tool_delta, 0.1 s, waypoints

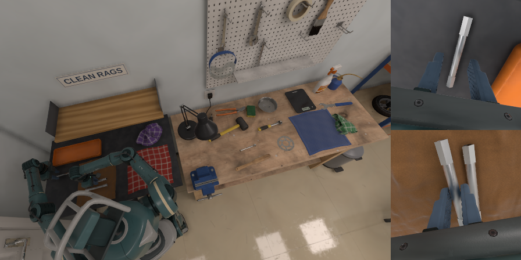R -694 1165 261, 0 100 -1, 29 -1 -96, 15. L -982 1178 311, -1 100 -1, -30 1 95, 35. Base. Camera 1218, -4 88 47, 100 4 0

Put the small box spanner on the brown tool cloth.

R483503513501499504495 L499500500499500500500 B500500500
